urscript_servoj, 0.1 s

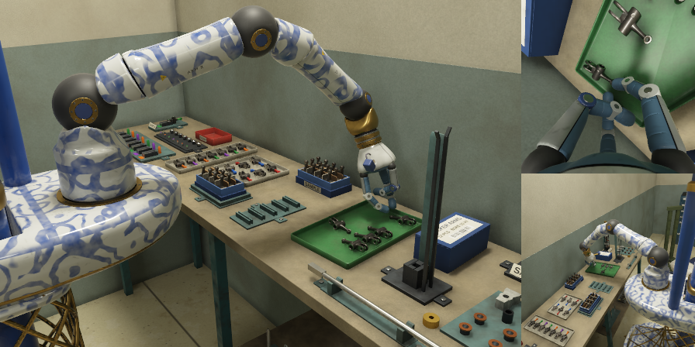R joints 20 66 16 67 -53 49 -75, 655 -220 40, 8 -42 -91, -9 90 -42, 23, tips 0 28 102, 13 8 146, -14 8 147. Torso joints 523. Base. Camera -178 -898 539, 53 77 -37, 81 -58 -4
servoj([0.3525, 1.1452, 0.2834, 1.1714, -0.9172, 0.8621, -1.3049])
rq_move(213)
set_thumb([0.000, 0.028, 0.102])
set_index([0.013, 0.008, 0.146])
set_middle([-0.014, 0.008, 0.147])
set_torso([0.523])
set_base([0.000, 0.000, 0.0000])

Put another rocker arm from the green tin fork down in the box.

servoj([0.3629, 1.1820, 0.2747, 1.1409, -0.9216, 0.8455, -1.3150])
set_thumb([0.000, 0.028, 0.103])
set_middle([-0.014, 0.008, 0.146])
set_base([0.000, 0.000, 0.0002])
